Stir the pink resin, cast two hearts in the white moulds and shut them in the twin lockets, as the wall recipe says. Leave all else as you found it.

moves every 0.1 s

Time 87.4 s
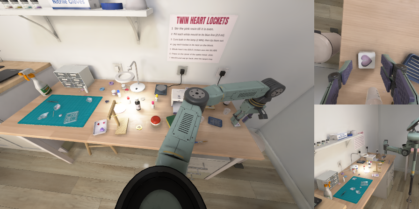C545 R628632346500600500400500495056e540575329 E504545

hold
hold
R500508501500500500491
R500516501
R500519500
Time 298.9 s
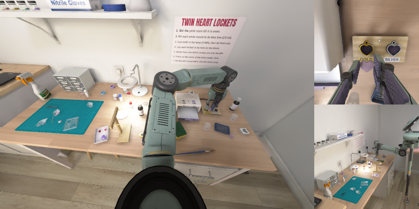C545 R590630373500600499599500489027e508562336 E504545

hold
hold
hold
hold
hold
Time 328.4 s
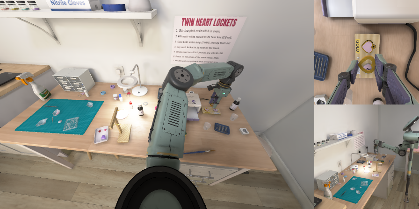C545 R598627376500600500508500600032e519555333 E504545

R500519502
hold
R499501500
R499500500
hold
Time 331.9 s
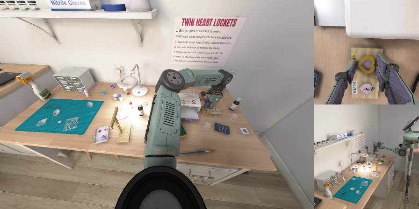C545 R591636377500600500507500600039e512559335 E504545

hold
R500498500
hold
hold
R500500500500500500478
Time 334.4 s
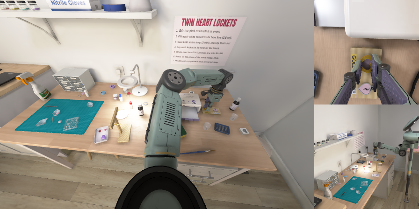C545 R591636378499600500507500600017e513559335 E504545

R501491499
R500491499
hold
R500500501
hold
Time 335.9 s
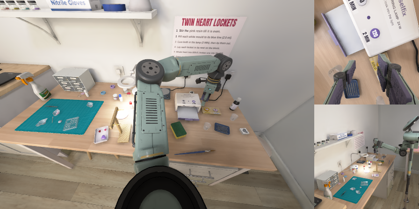C545 R576614371500600500549499587043e494549332 E504545

R500501500
hold
B500497500
B500491500
B500483500
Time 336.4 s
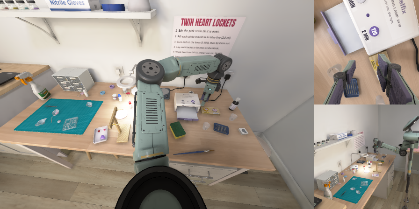C545 R576614371500600500549500587043e493549333 E504545

B500477500
B500471499
B500467499
B499462500
B499460500
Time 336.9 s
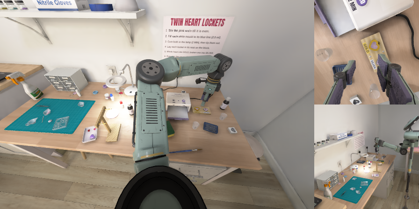C545 R576614371500600500549500587043e492549333 E504545

B500459499
B500459499
R500500500 B500459500
B499461500
B500464500
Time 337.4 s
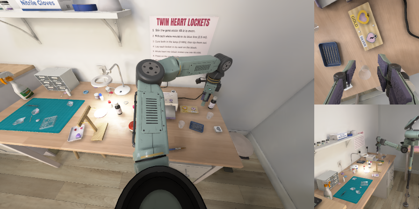C545 R576614371500600500549500587043e492549333 E504545

B500468499
B500473500
B499479500
B500485500
B500492500
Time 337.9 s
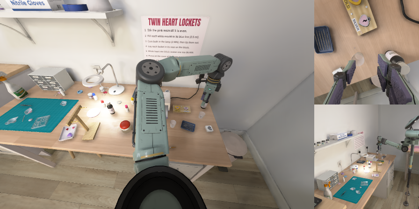C545 R576614371500600500549500587043e493549333 E504545

hold
hold
hold
hold
hold
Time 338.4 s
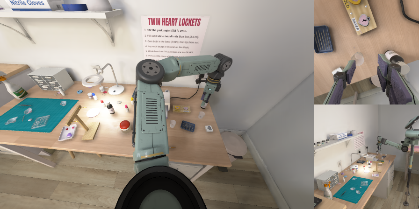C545 R576614371500600500549500587043e494549332 E504545

hold
R484500503500509500500
R467500507499520500500
R451500511498529499500
R442501513498535499500
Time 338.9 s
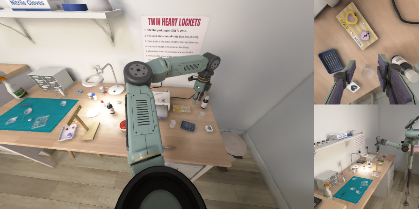C545 R560614374501600498574500568043e484550331 E504545

R437501514498539499500
R438500513498539500500
R437500514498539500500
R437501514498539500500
R437501514499539500500
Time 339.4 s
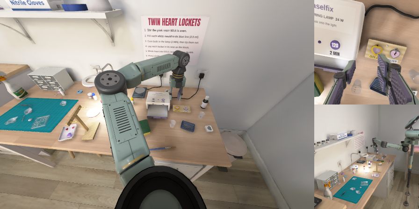C545 R527614382500600495600500504043e462555325 E504545

R438500513499539501500
R437500513498540501500
R438501513498539501500
R438501514499539501500
R438500513499539502500
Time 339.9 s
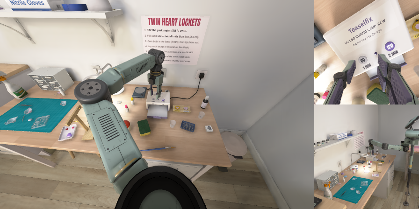C545 R494614389495600495578500437043e448559318 E504545

R438500513499539502500
R438501513499539502500
R439501513499537502500
R439501513499533502500
R443502512499525501500
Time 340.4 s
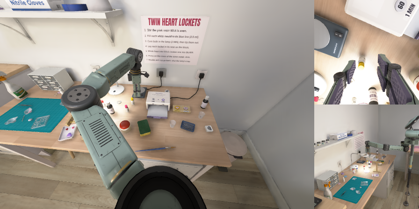C545 R462615396490599497525500403043e441561313 E504545

R447504511500517501500
R451505510500510501500
R454507509
R459513507
R464518505
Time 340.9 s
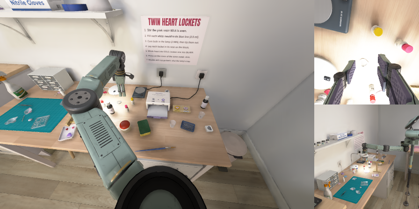C545 R437619401489599498513499401043e440564312 E504545

R473524503
R482527501
R488528499
R492525498
R496516499
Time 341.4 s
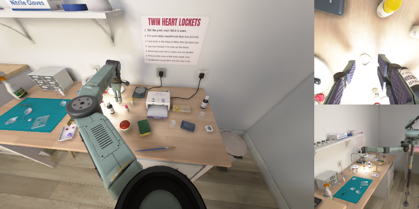C545 R429633401489599498513499401043e438571312 E504545

hold
hold
hold
hold
R496507500500501500500
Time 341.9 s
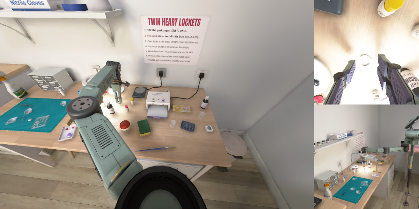C545 R429633401489599498513500401043e438572312 E504545

R493514500
R493518500500501500500
R496515500
R498509499
R499503500
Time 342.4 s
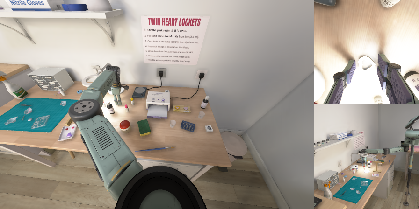C545 R426640401489599498512500401043e438575312 E504545

R500500500
hold
hold
hold
R500500500500500500484
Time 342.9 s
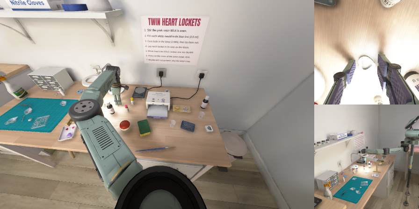C545 R426640401489599498512500401043e438575312 E504545

hold
hold
hold
hold
hold
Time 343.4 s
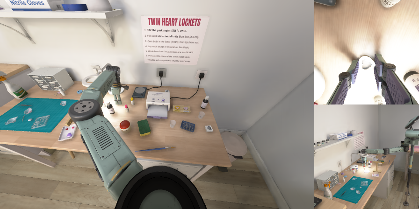C545 R426640401489599498512500401030e438575312 E504545

R500500500500500500496
hold
hold
hold
hold
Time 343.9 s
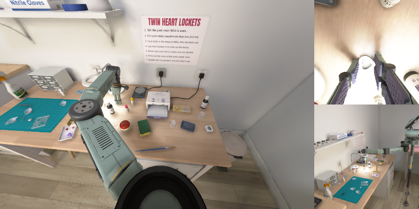C545 R426640401489599499512500401030e438575312 E504545

R504488501
R509476502
R513463503
R516458502
R524460501
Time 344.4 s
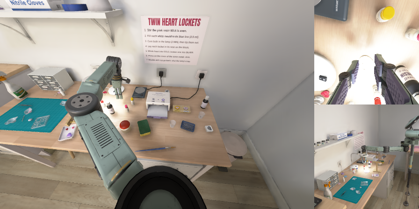C545 R432624402489599499511500401030e439568312 E504545

R534465499
R545476495
R553486492
R557493491500501500500
R557496491500502499500
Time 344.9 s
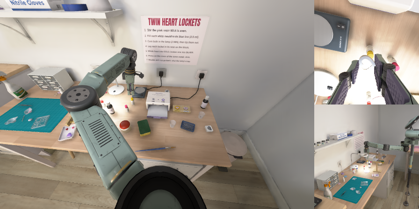C545 R458615398488599499510501401030e440561312 E504545

R558499490500503499500
R558501490499503499500
R560502490499503499500
R559502489500503499500
R559502489500504500500
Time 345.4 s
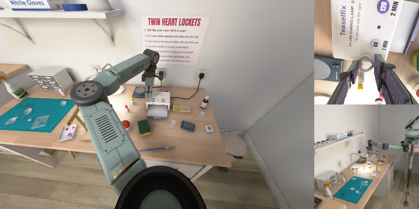C545 R489615392488599500505500400030e446559316 E504545

R558502489500504500500
R560502489500504500500
R558502489500503499500
R557502489500503499500
R558502489500504499500
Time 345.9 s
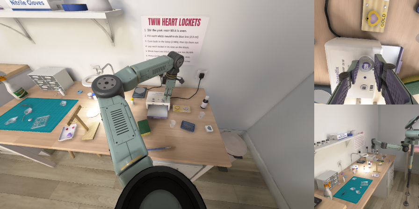C545 R520616386489599501498500400030e459558325 E504545

R558502490500504500500
R558504490500504500500
R552512490500503500500
R544521491500503499500
R528527495
